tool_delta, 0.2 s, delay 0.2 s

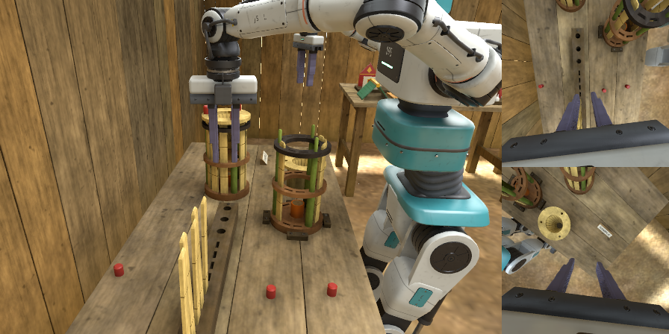R 209 260 1374, 0 100 0, -44 0 90, 54. L -50 294 708, 1 100 1, 100 -1 4, 28. Base. Camera 608, 1 41 91, 100 -2 0

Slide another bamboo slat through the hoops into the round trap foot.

R500500500 L406465502501499512500 B500500500
